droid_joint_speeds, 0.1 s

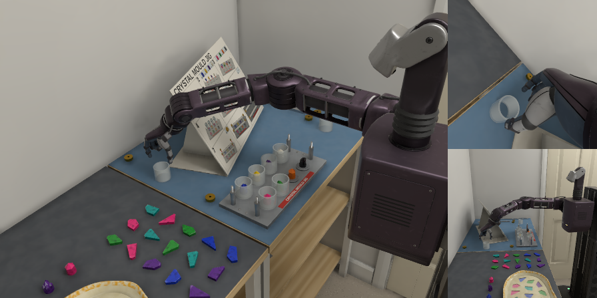R joints 93 13 -104 54 74 -54 47, 691 -45 73, 0 0 -100, 100 6 0, 38, tips 13 4 104, 12 74 105, 5 36 62, -8 34 55, -18 33 50. Torso joints 613. Base. Camera -3 670 759, 45 -69 -57, -86 -51 -6

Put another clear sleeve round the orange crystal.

[-0.04, 0.00, -0.01, 0.02, -0.05, 0.04, 0.05, 0.53, 0.000, 0.000, 0.000, 0.000, 0.000, 0.000, 0.000, 0.000, 0.000, 0.000, 0.000, 0.000, 0.000, 0.000, 0.000, 0.000, 0.000, 0.000, 0.00]
